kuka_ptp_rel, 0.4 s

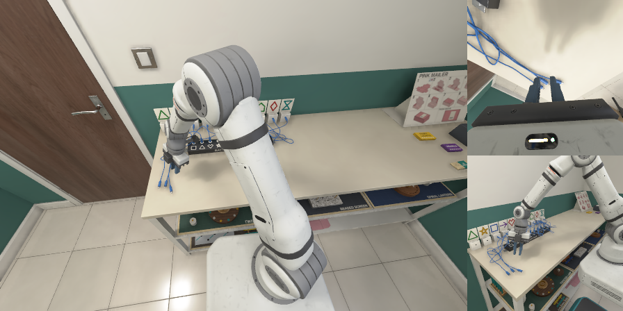R joints -36 30 109 24 35 -115, 459 357 82, -3 27 -96, -75 -64 -15, 19. Torso joints 519. Base. Camera 0 143 687, 64 -6 -76, -9 -100 0

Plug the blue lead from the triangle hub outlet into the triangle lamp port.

PTP_REL {A1 -3.65, A2 3.72, A3 -6.42, A4 -5.53, A5 12.55, A6 -17.44}
